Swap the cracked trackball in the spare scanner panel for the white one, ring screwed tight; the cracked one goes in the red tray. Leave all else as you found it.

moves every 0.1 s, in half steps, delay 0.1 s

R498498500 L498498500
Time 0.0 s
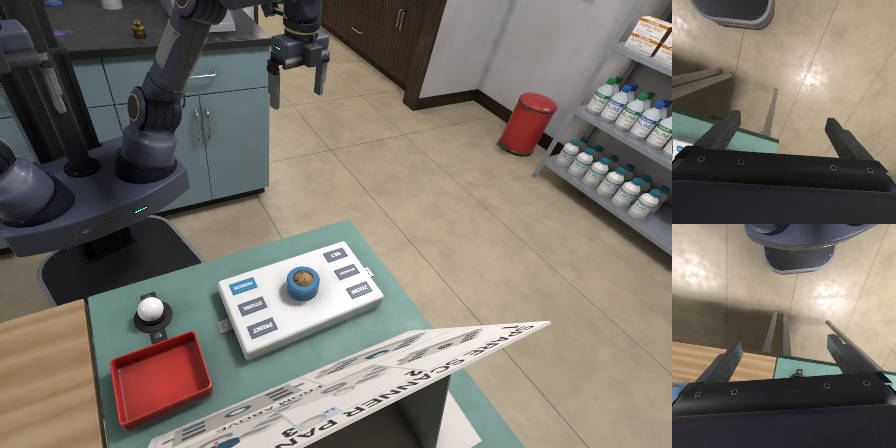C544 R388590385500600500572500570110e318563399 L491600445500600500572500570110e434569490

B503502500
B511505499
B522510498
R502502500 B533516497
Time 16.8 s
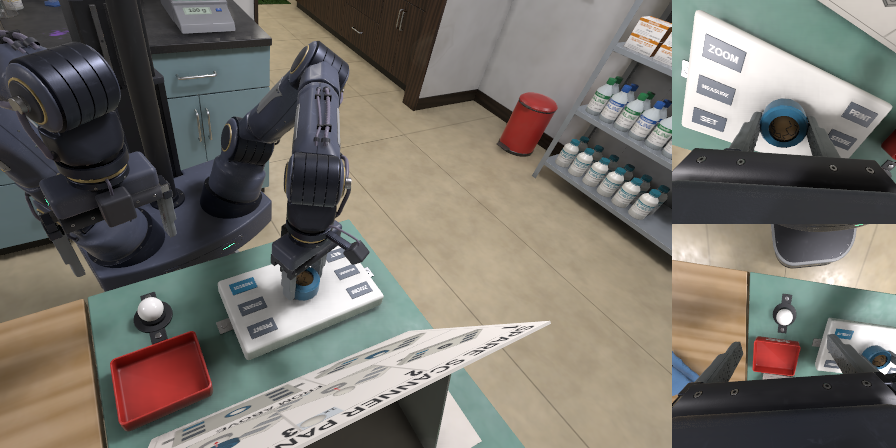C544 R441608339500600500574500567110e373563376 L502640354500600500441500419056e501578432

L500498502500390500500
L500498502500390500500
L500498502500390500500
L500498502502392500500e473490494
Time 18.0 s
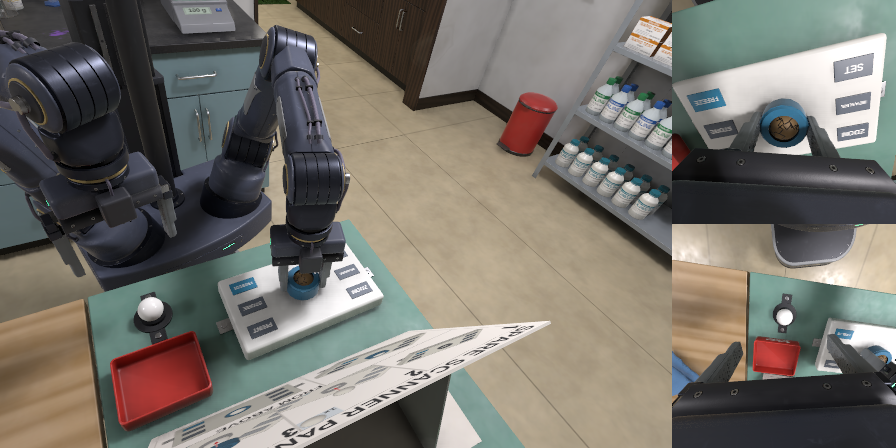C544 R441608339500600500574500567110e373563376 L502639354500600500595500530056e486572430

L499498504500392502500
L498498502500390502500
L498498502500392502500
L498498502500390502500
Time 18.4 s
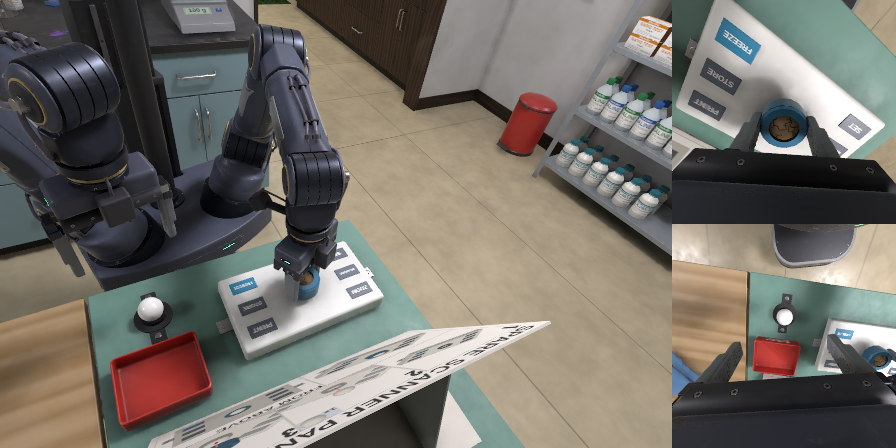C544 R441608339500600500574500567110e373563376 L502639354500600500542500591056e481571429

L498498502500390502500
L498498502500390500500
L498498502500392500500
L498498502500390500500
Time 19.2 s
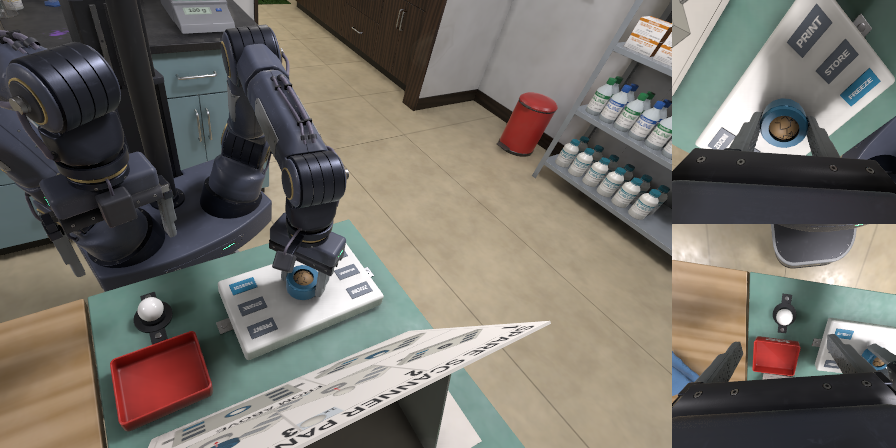C544 R441608339500600500574500567110e373563376 L502639354500600501406500533056e470571425

L500496502500418500500
L500496502500442500500e478506489
L500496502500454500500e465512481
L500496502500468500500e458516476
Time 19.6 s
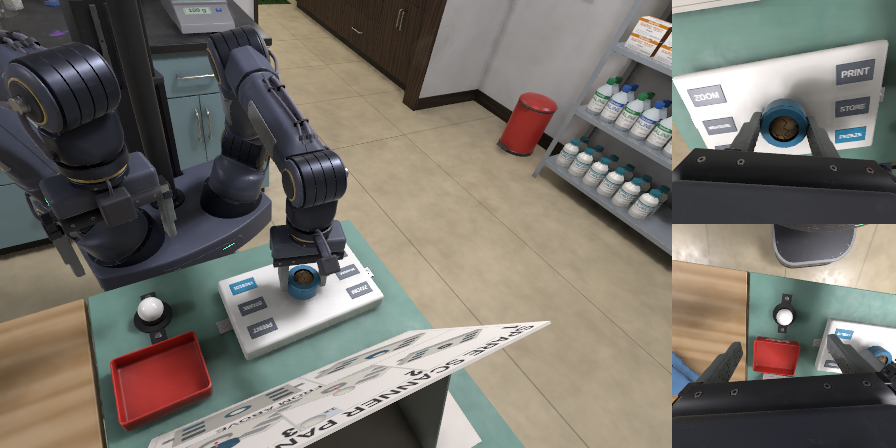C544 R441608339500600500574500567110e373563376 L502639354500600500404500470056e465572422

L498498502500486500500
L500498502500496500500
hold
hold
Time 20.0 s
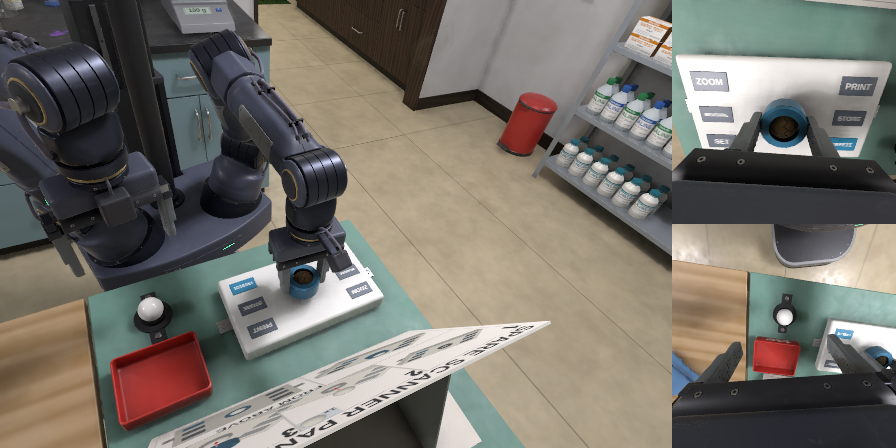C544 R441608339500600500574500567110e373563376 L502638354500600500410500456056e460574419

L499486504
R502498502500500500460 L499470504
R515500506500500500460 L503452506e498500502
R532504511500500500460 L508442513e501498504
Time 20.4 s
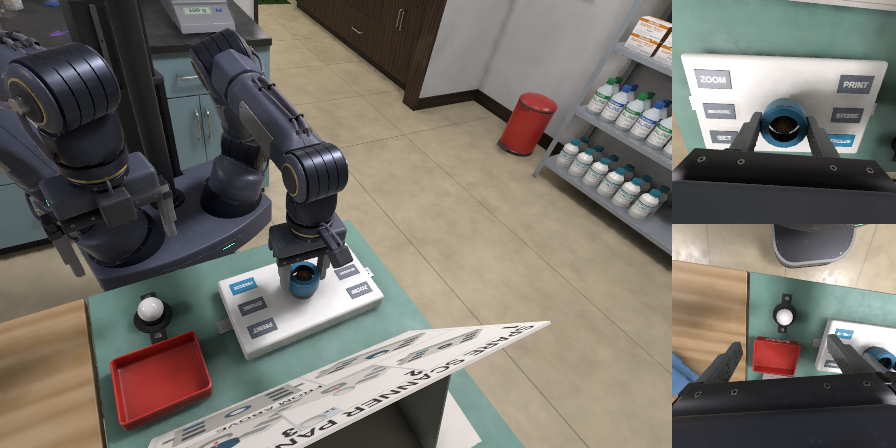C544 R441608339500600500574500567110e374563375 L502636354500600500410500456056e460574420

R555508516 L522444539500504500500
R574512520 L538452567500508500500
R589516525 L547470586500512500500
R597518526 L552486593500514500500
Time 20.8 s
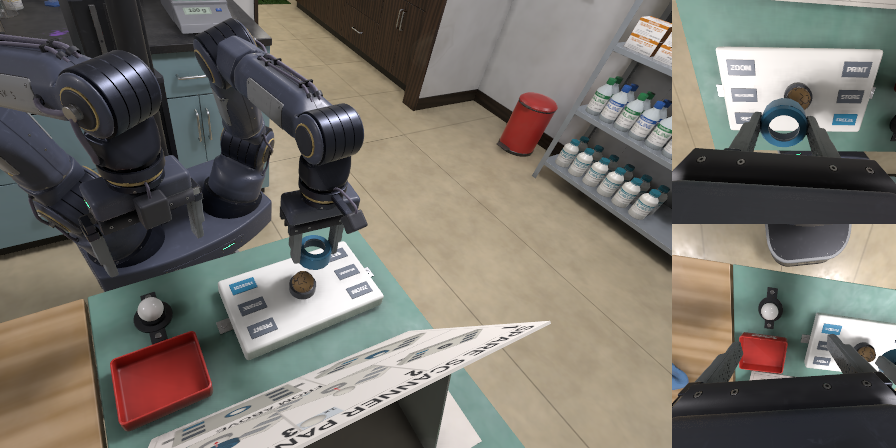C544 R453610342500600501574500567110e382564372 L507624362500600500409500459056e461570426

R601520528500500498460 L552494591500516500500
R599522526500500498461 L546496582502516500500
R597524526 L538498569502516498500
R595526525 L530500556500514500500
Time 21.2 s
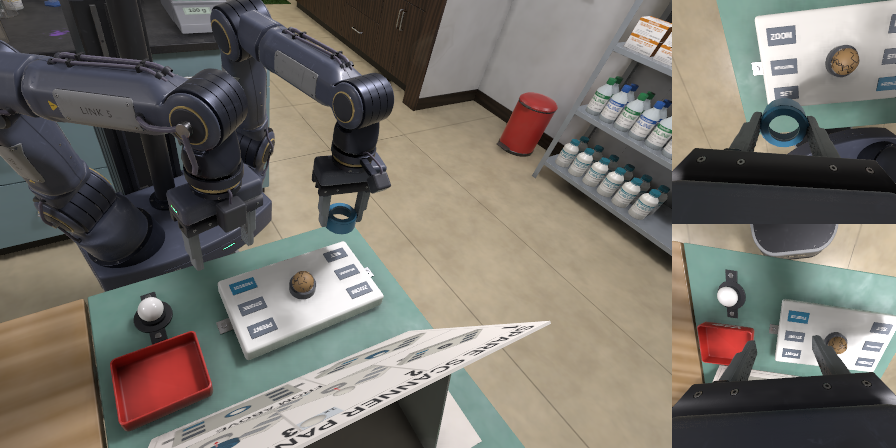C544 R474614347500600501575500567070e400567368 L518622381499600500405499470056e466564439

R586528524 L520498540500512500500
R576528521 L512498525502508500500
R563528517 L504498512
R546524511 L501498504500502500500
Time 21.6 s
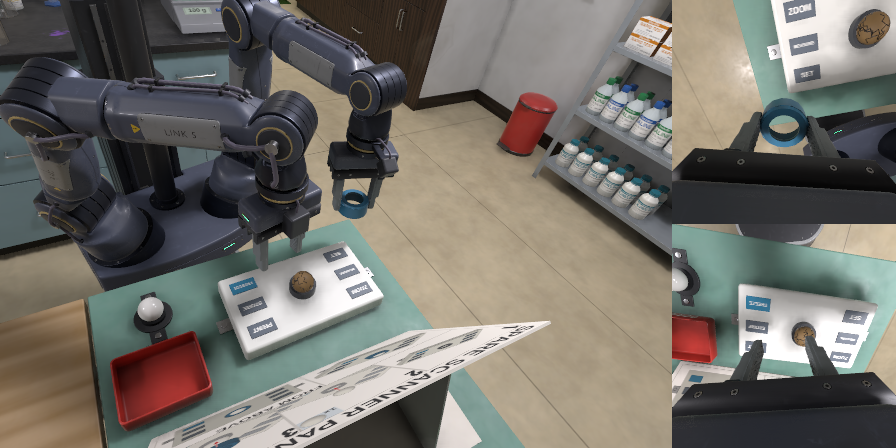C544 R494621352500600501575500567054e418572368 L523622390500600500402500479056e468562446

R529518508
R519514505
R508506503
hold
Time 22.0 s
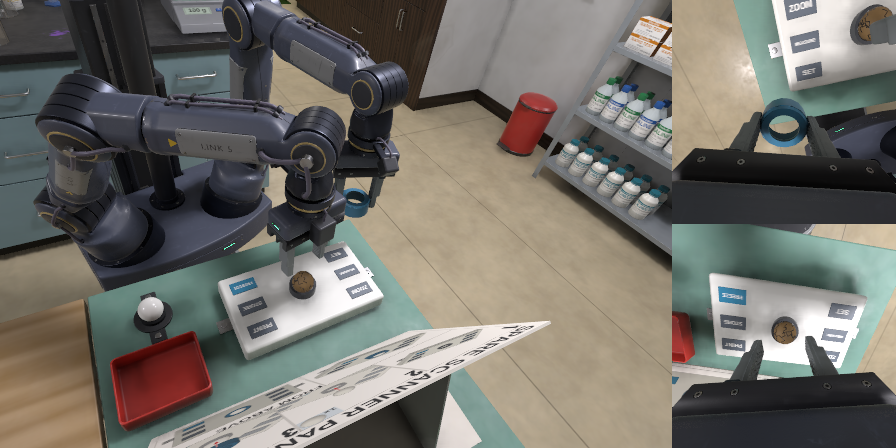C544 R502625354500600500575500567054e425576369 L524622391499600500402500480056e469562446

hold
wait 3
R496498501
hold
L496498501
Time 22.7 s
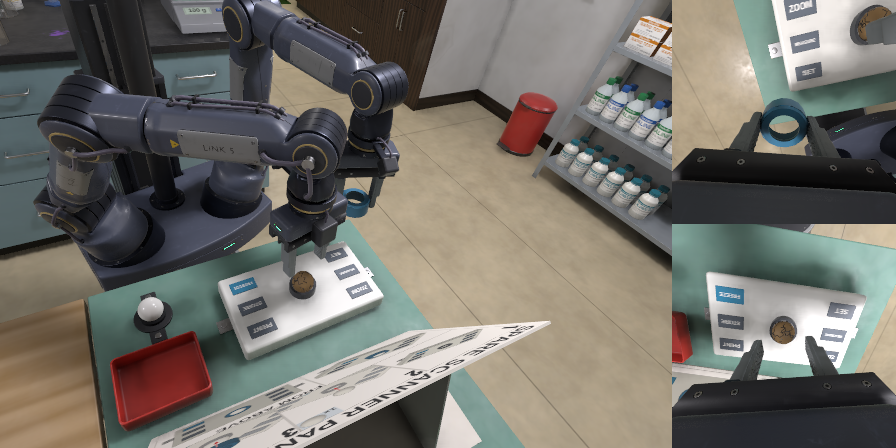C544 R502625354500600500574500567054e425576369 L524622390499600500402500480056e469562446

hold
hold
R498512500500500500493
R500526500
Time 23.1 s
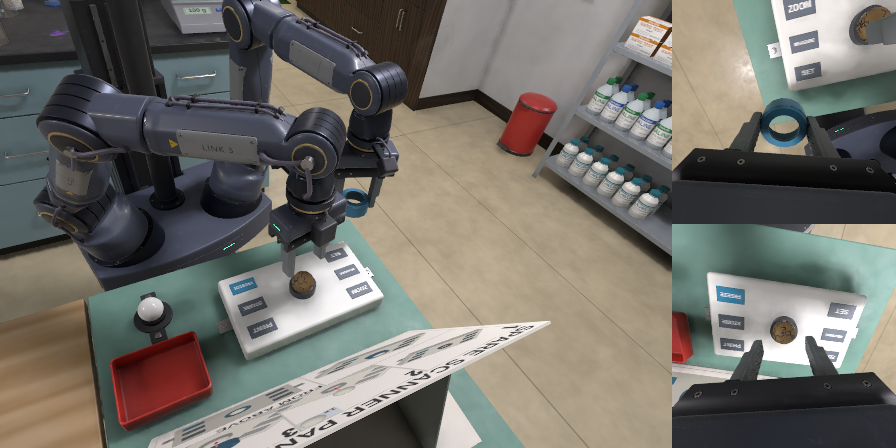C544 R502625354500600500574500567054e425576369 L523622390500600500402500480056e468562446

R500536498
R500538498
R500536498
R498528500
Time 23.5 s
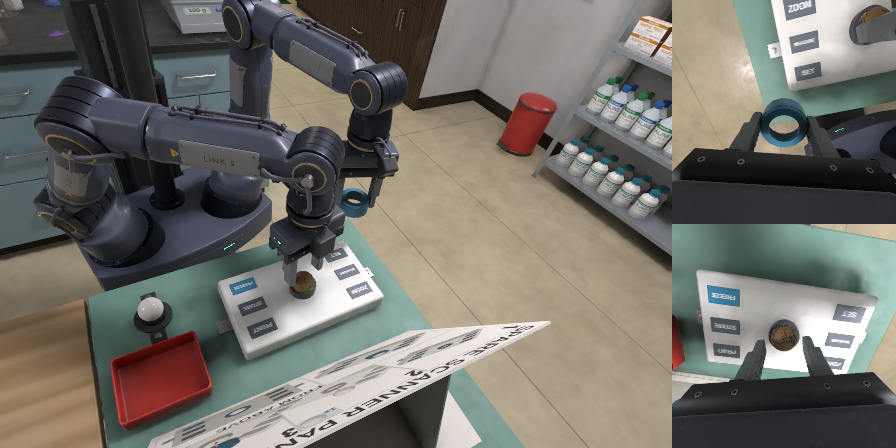C544 R502633354500600500575500567047e425576368 L523622390499600500402500480056e469562446

R498520500
R498510500
R500504500
hold
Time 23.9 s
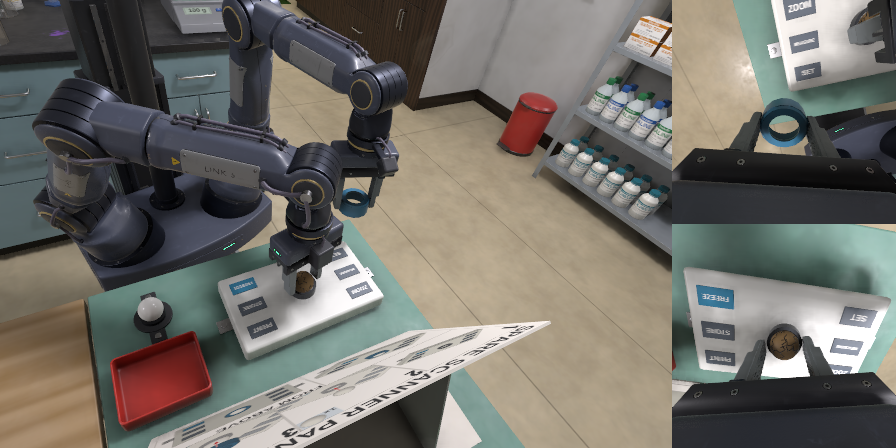C544 R502638354500600500574500567047e425577367 L523622390499600500402500480056e469562446

hold
R498500502500500500483
hold
R498498500
hold
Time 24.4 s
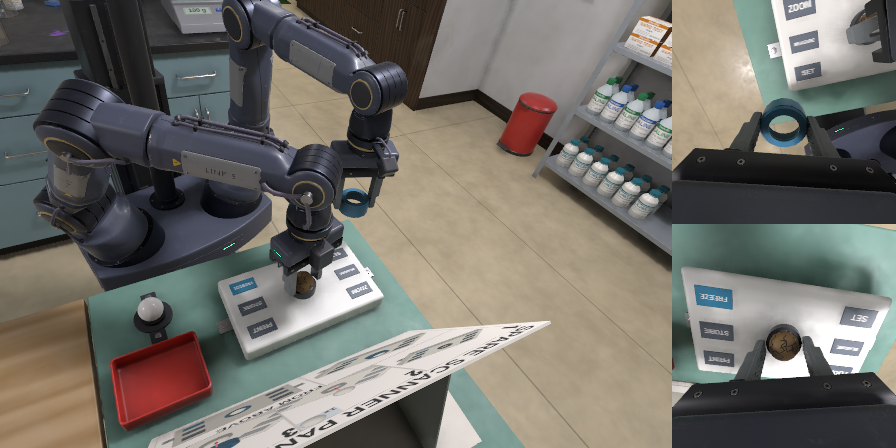C544 R502638354500600501574500567047e425577367 L523622390499600500402500480056e469562446

hold
hold
hold
hold
hold
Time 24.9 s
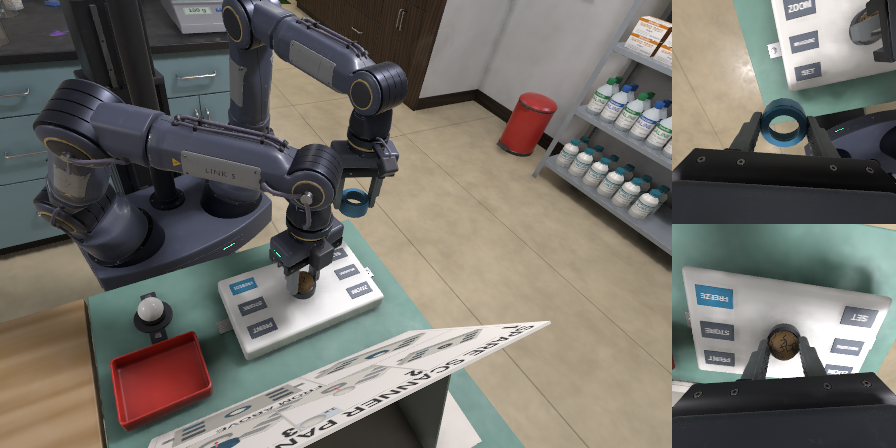C544 R502638354500600501575500567037e425577367 L523622390499600500402500480056e469562446

hold
R498498502500500500493
hold
R498500502500500500504
R498500500
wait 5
R498486500
R496472499
R487460492
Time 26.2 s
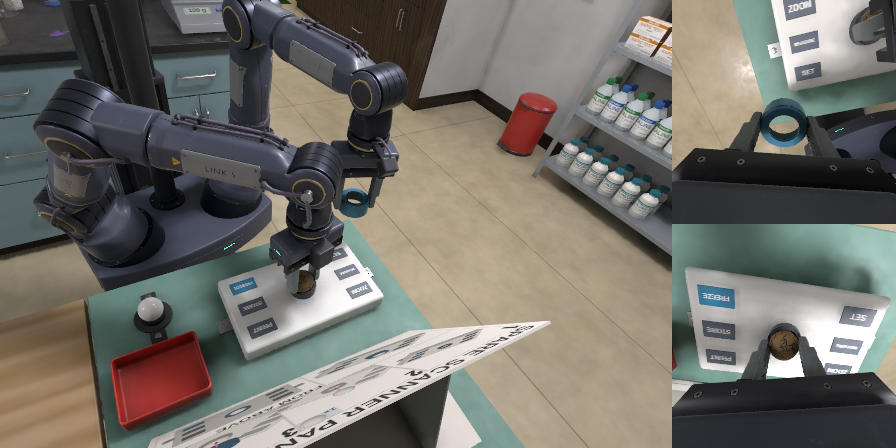C544 R502636354500600501575500567037e425577367 L523622390499600500402500480056e469562446

R475454481
R454460462
R436472447
R424484438
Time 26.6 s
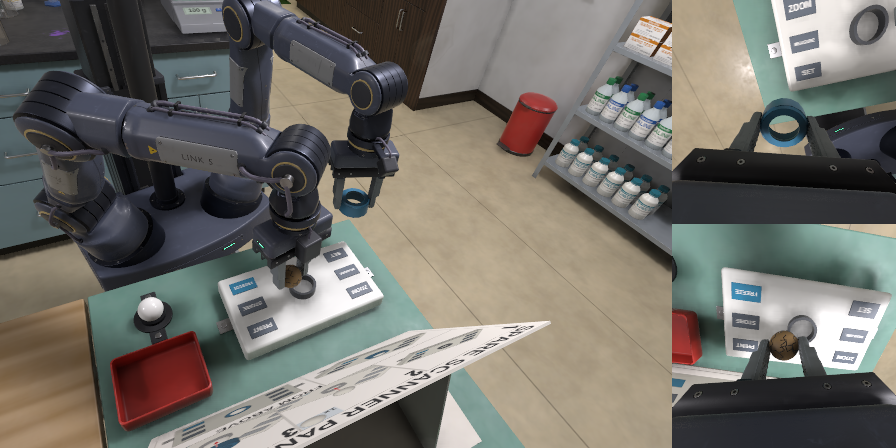C544 R495628347500600501575500567037e420574366 L523622390499600500402499480056e469562446

R422492437
R424498436
R422500435
R420502435
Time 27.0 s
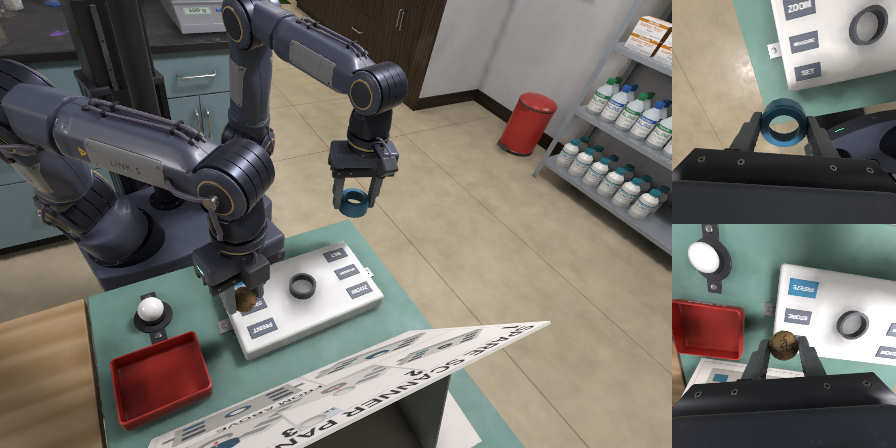C544 R479627333500600501574499567037e407571363 L523622390499600500402499480056e469562446

R422506437
R431512443
R440516450
R452516461
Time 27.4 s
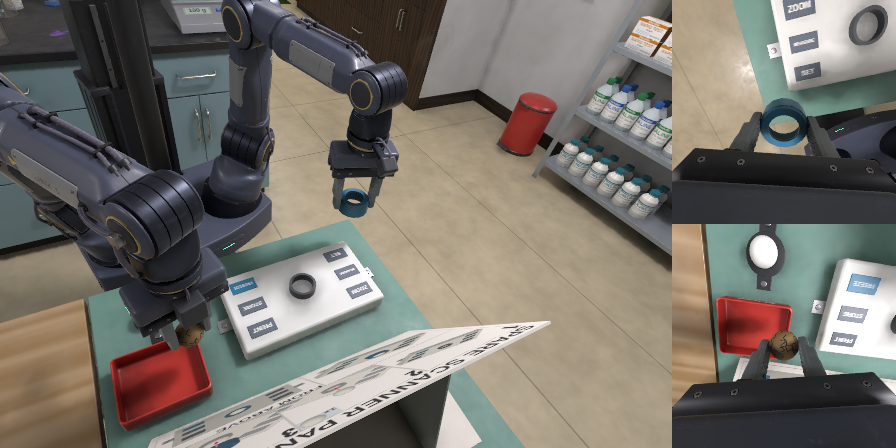C544 R463629320500600501575499567037e397570361 L523622390499600500402500480056e469562446

R461516469
R473514482
R482510488
R493504495498500500500 L500500502
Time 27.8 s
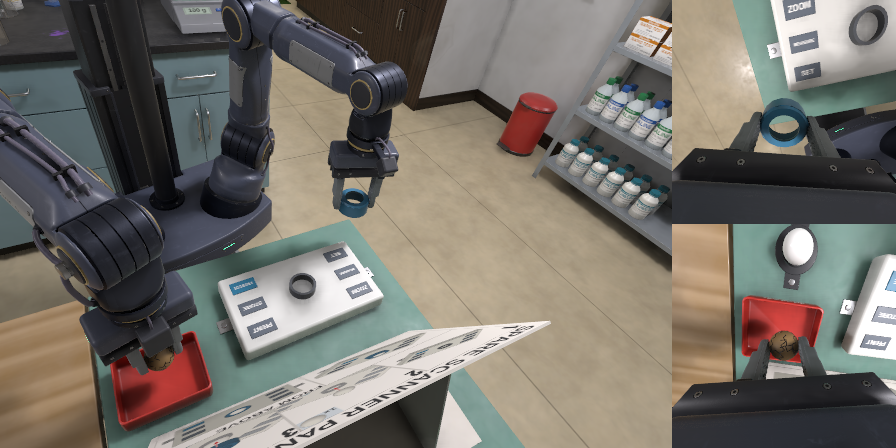C544 R455633313500600501574500567037e392570360 L523622390500600500402500480056e469562446

hold
R500498502
R498498502
R498500502
R500510502
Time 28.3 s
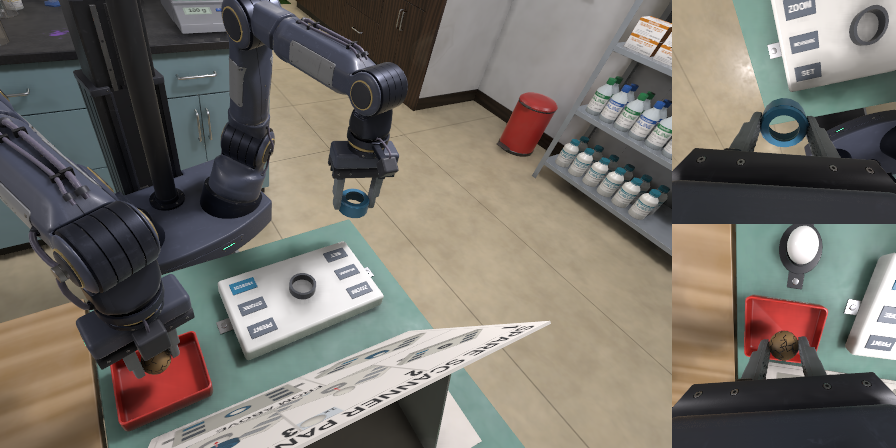C544 R455633313500600500574500567037e392570360 L523622390500600500402500480056e469562446

R500522502
R498532502
R498534502
R500528500
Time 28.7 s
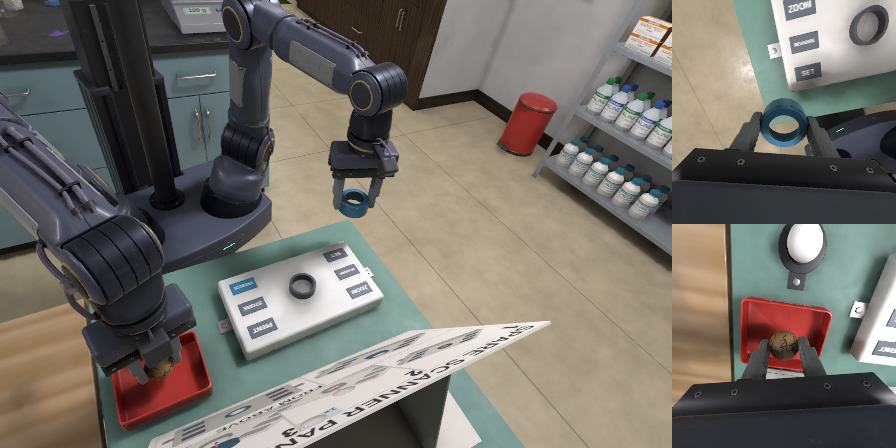C544 R455639313500600500574500567037e392570359 L523622390500600500402500480056e469562446

R498524500
R498516502
R498510502500500500516
R500504502
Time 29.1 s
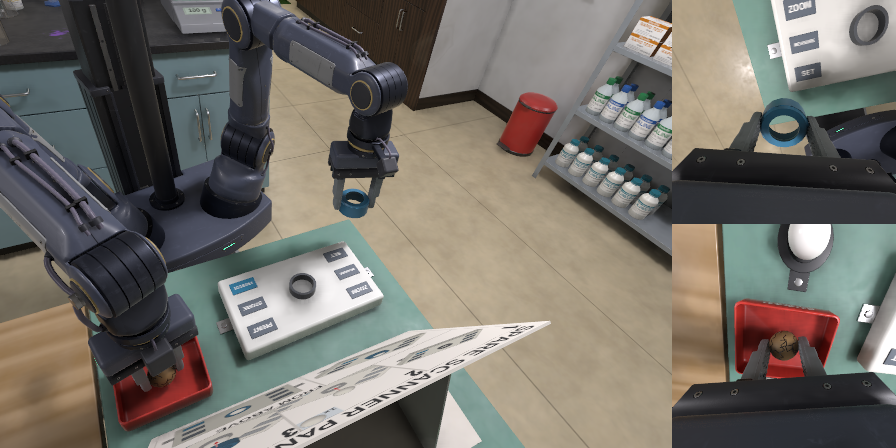C544 R455644313500600500574500567037e393570359 L523622390500600500402500480056e469562446

hold
hold
hold
hold
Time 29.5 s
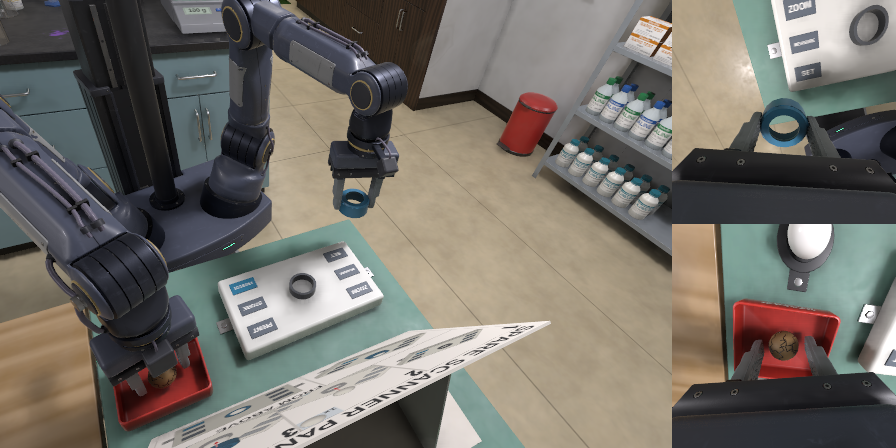C544 R455644313500600500574500567053e393570358 L523622390500600500402500480056e469562446

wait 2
R498482500
R498462502
R497440508
R492426517500500500507
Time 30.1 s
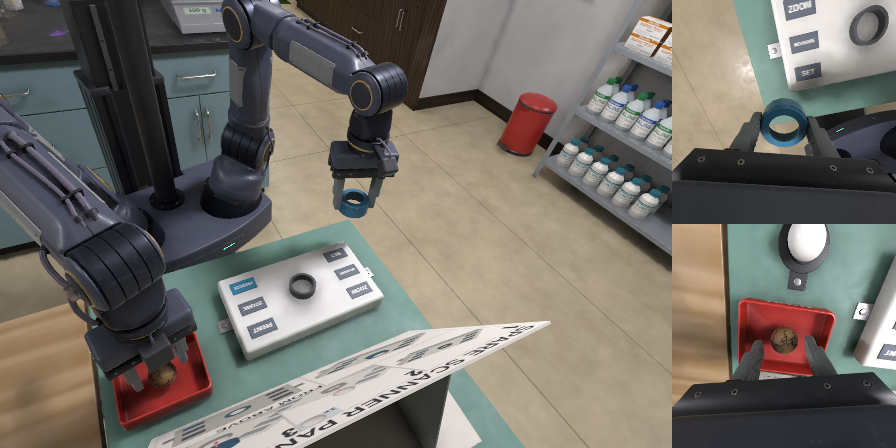C544 R454639313500600500574500567053e392570359 L523622390500600500402500480056e469562446

R478434546
R464454574
R458478585
R461498579
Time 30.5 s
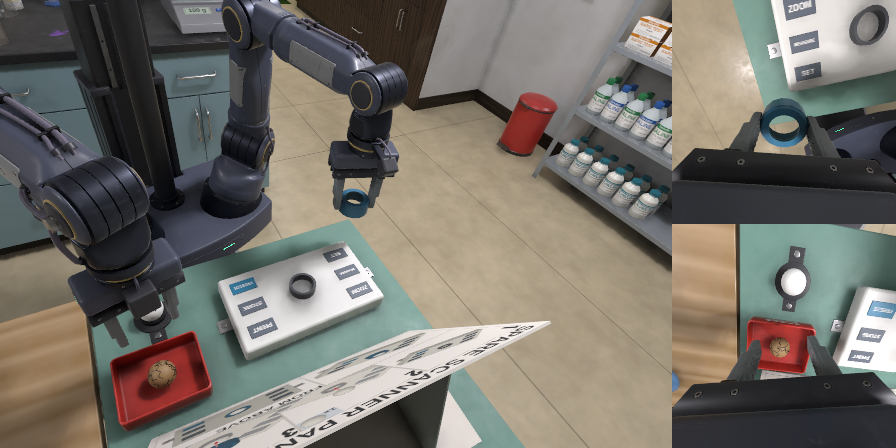C544 R448627327500600500574500567060e382565369 L523622390499600500402500480056e469562446

R467508567
R475512552
R483514537
R489512522
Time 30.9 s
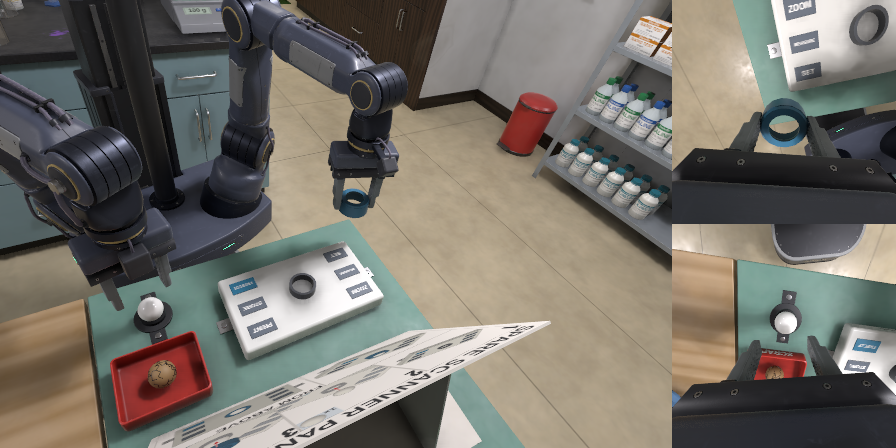C544 R442629338500600500574500567060e374564374 L523622390499600500402500480056e469562446

hold
R499502504
R498500502
hold
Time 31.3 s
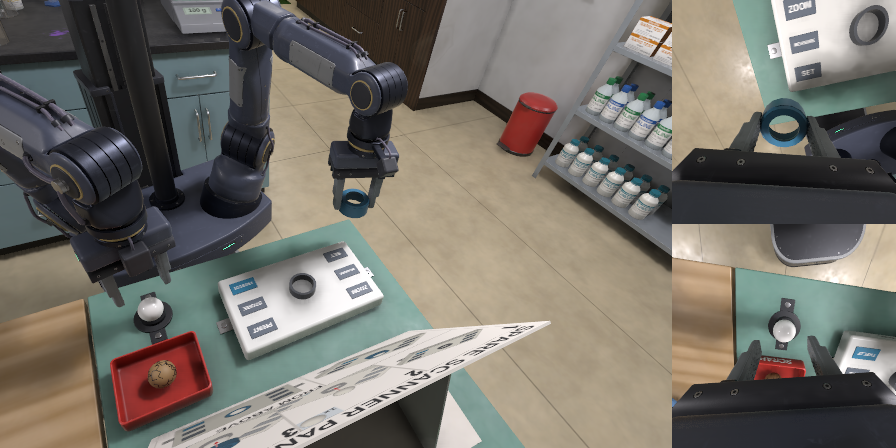C544 R442631339500600500574500567060e373564375 L523622390500600500402500480056e469562446

R498500500500500500497
R500512500
R500526502
R500538502
R500544500
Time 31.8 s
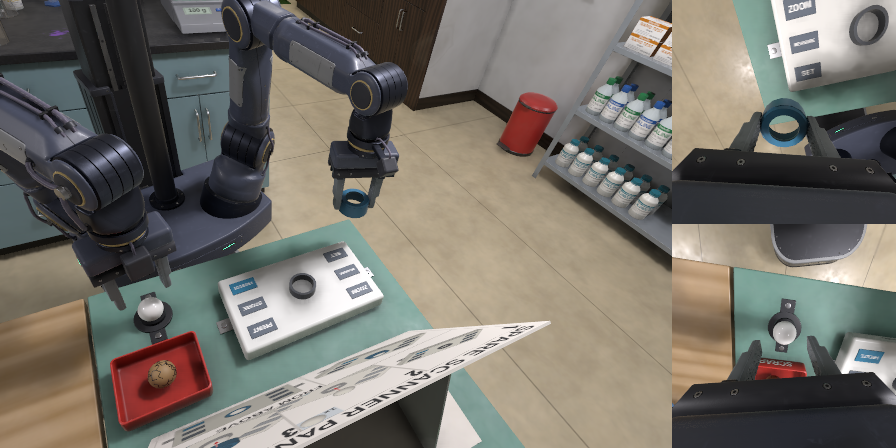C544 R442634339500600500574500567057e373564375 L523622390500600500402500480056e469562446

R500538500
R500530502
R500522502
R498514500
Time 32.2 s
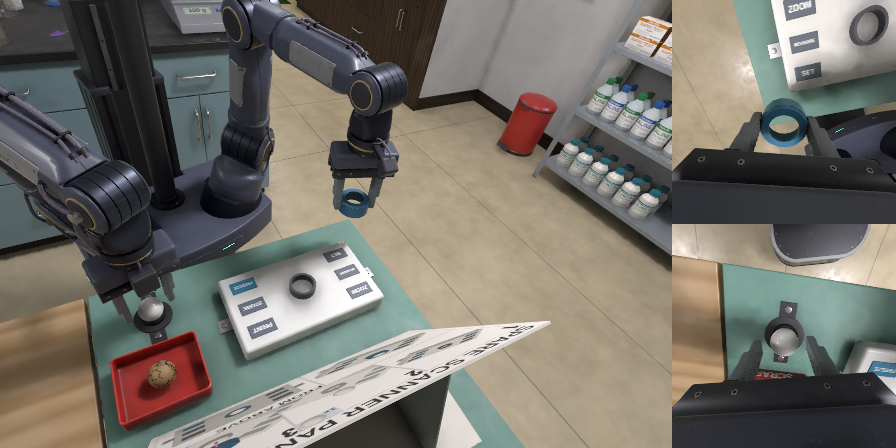C544 R442642339500600500574500567057e375564373 L523622390500600500402500480056e469562446

hold
hold
R500498502500500500474
hold
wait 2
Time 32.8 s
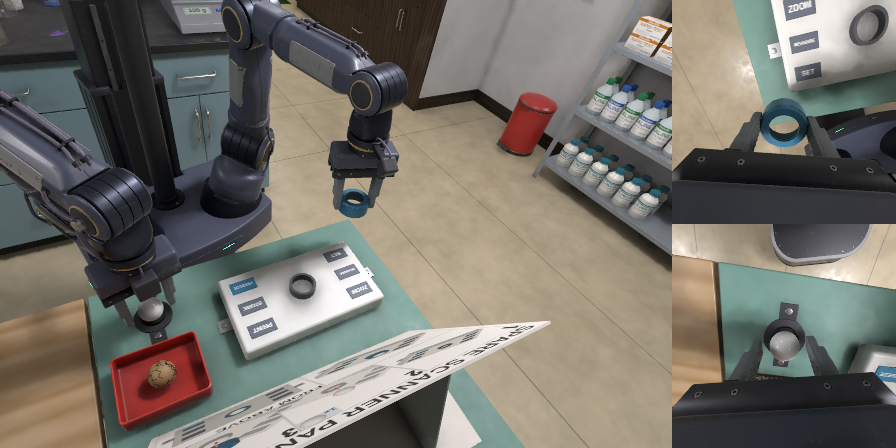C544 R442644339500600500574500567057e375564373 L523622390500600500402500480056e469562446

hold
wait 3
R498498502500500500493
hold
hold
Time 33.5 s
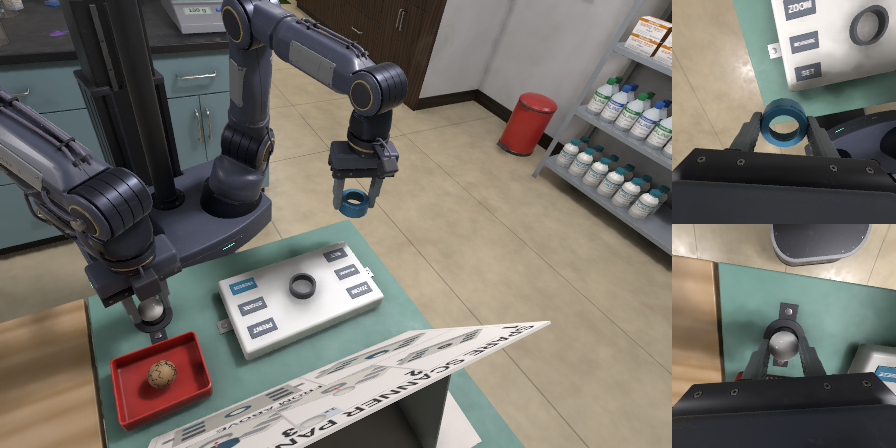C544 R442644339500600500574500567037e375564373 L523622390500600500402500480056e469562446

R500484500500500500504
R500466502
R509444505
R519428507
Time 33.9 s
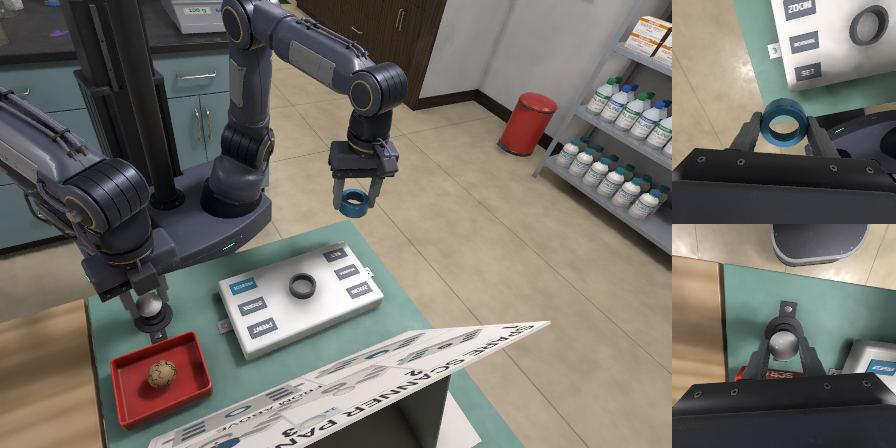C544 R442639339500600501574500567037e374564374 L523622390500600500402500480056e469562446

R546428511
R571442518
R588466523
R599482528
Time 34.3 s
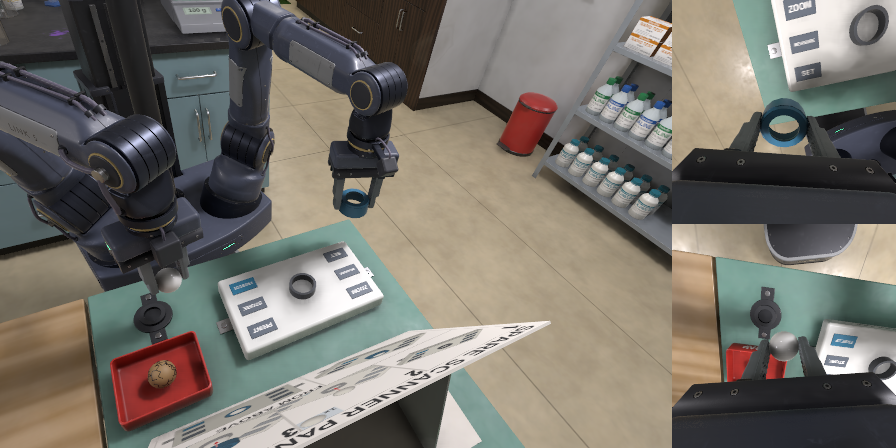C544 R454625342499600501574500567037e380564372 L523622390500600500402500480056e469562446

R601494526
R597498526
R597498526
R595500525
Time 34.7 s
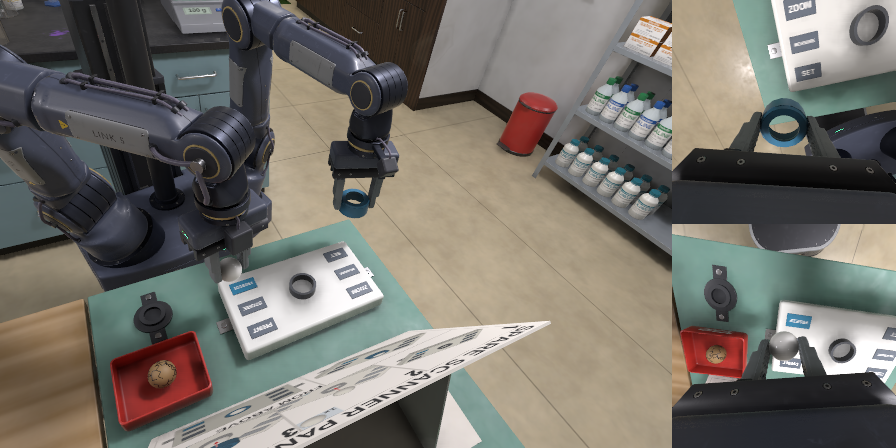C544 R476624347499600501574500567037e398567367 L523622390500600500402500480056e469562446

R588504521e580528492
R580508521e576530495
R569516518e565530501
R557526516
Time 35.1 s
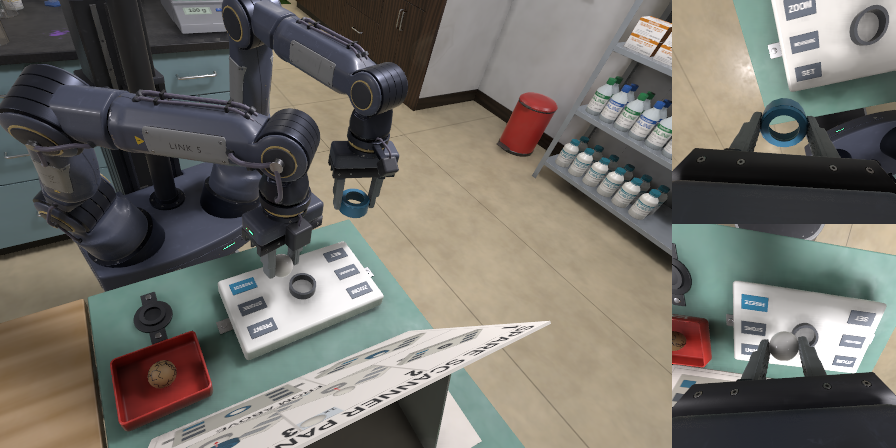C544 R495626352499600501574500567037e417573366 L523622390500600500402500480056e469562446

R538534511
R519536505
R507536503
R500530502
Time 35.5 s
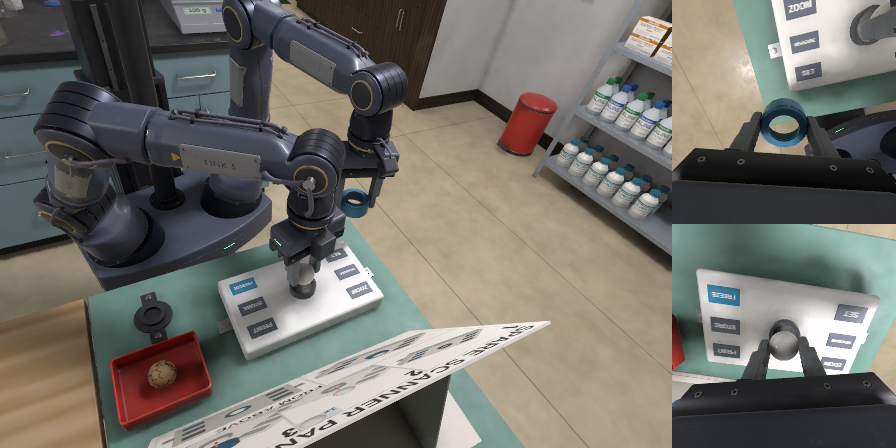C544 R502633354499600501574500567037e425577366 L523622390499600500402500480056e469562446

R498522500
R498514500
hold
hold
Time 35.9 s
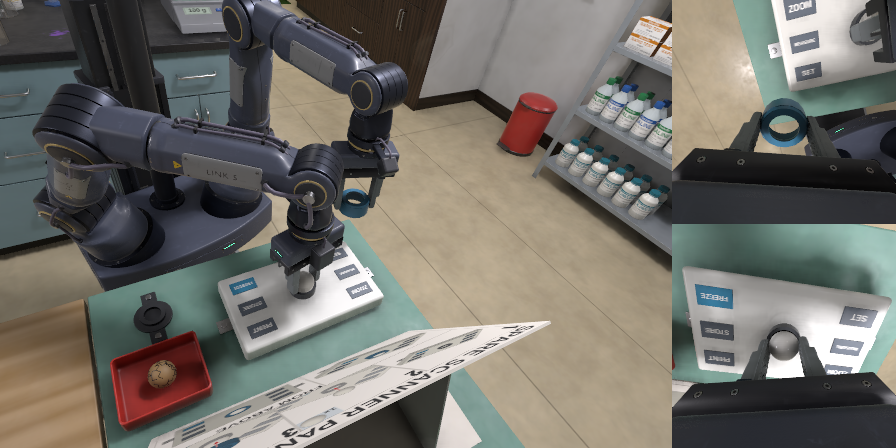C544 R503638354499600501574500567037e425577365 L523622390499600500402500480056e469562446

hold
R498498500500500498516
hold
hold
hold
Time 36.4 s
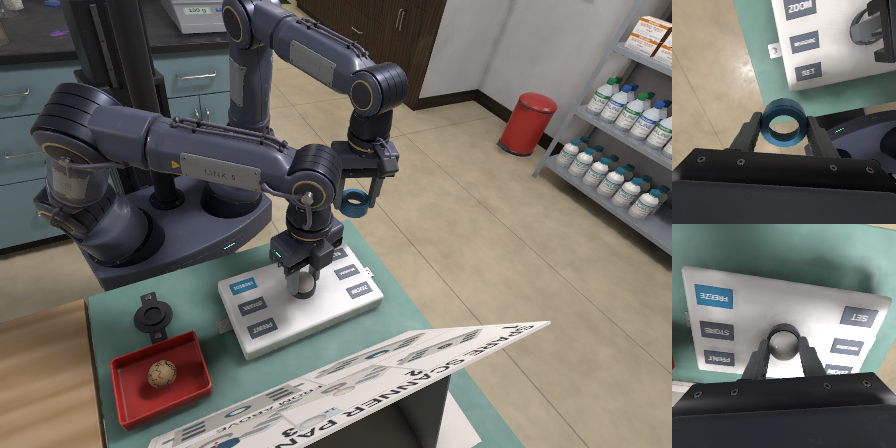C544 R502638354500600500574500567037e425577365 L523622390499600500402500480056e469562446

hold
hold
R498492502
R498476502
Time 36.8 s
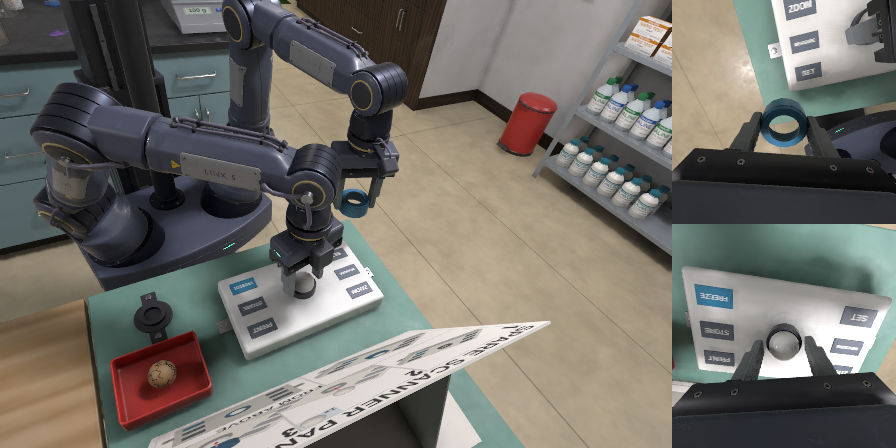C544 R502638354500600500574499567053e425577365 L523622390499600500402500480056e469562446

R494456499
R483438496
R462436489 L493498493
R434448479 L485498480
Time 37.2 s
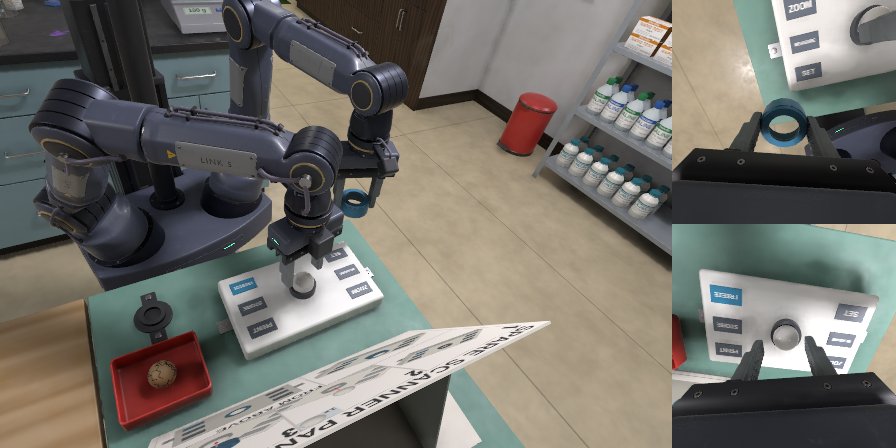C544 R501629353500600500574499567053e424576366 L523622390499600500402500480056e469562446

R413464472 L474498461
R405476470 L463498443
R403486470 L457498429
R403492470 L452500422
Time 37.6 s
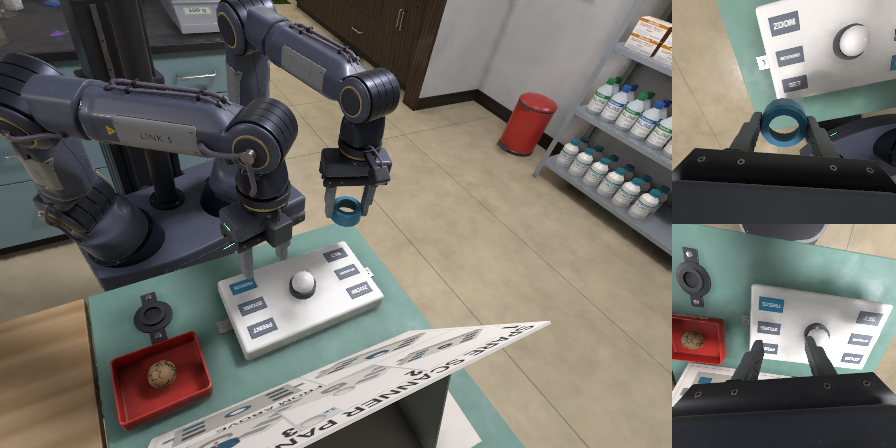C544 R484621348501600500574499567053e408569366 L518622382500600500402500480056e467563441

R403494472 L452504422
R403492470 L455508426
R407492471500500502540 L460512433
R416494476500500502540 L466518444
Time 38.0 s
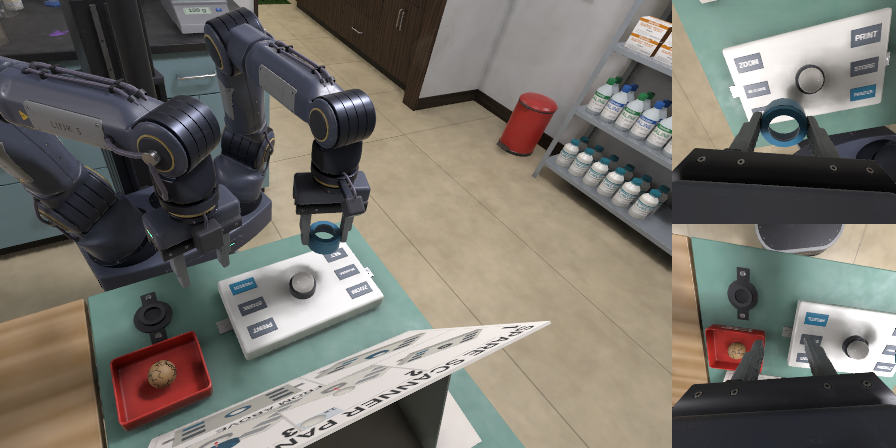C544 R463619341501600500574499567053e389565368 L508623365500600501402500480056e464568429

R426494480498500502540 L474526457
R443494484498500502540 L482534474
R456494488500500500540 L492536487
R471496492500500500529 L497532496
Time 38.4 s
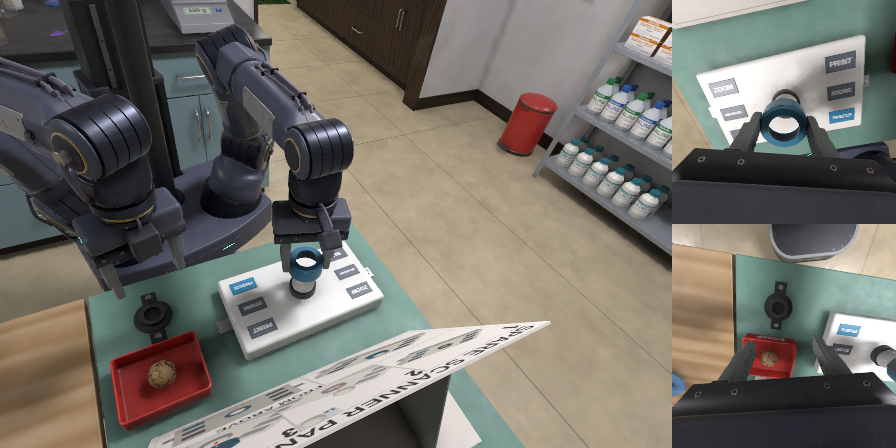C544 R447618336500600500574500567081e377564372 L502629355500600501402500480056e462573421

R483498496 L498524502
L498518502
L500510502
hold
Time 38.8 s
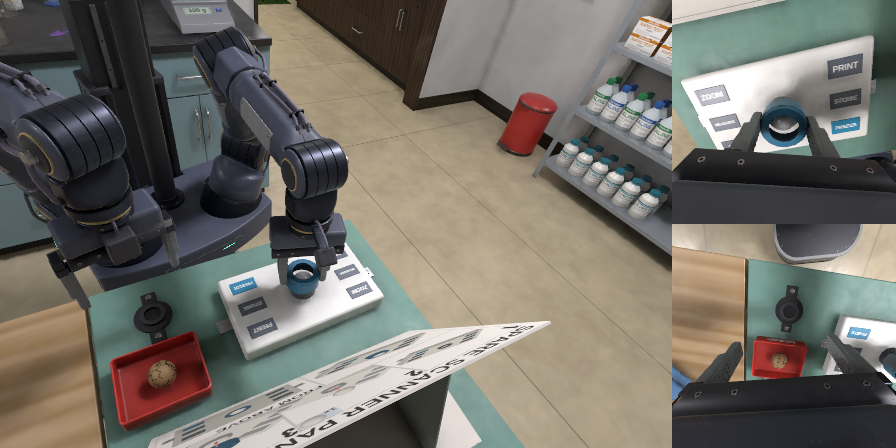C544 R442618334500600500574500567110e375564373 L502635354500600500402500480056e461573421

hold
hold
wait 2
R503498504
L501498504
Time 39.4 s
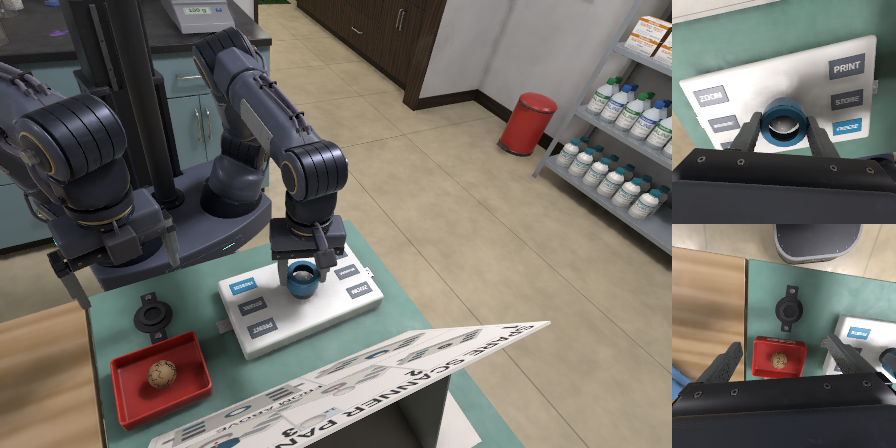C544 R442618334500600500574500567110e375564373 L502636354500600500402500480056e461573421

hold
L500498502
hold
L500500502
L500504502
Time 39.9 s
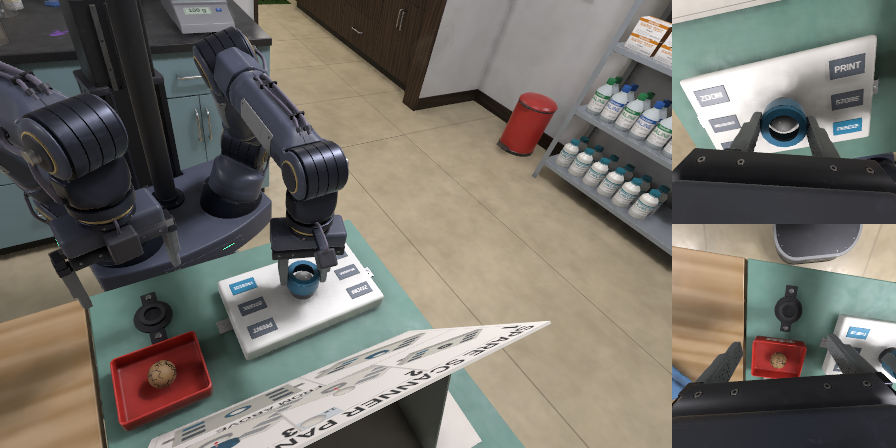C544 R443618334500600500574500567110e375564373 L502636354500600500402500480056e461573421

L500506502
L500506502500494500500
L502504502500488500500
L502502502500486500500
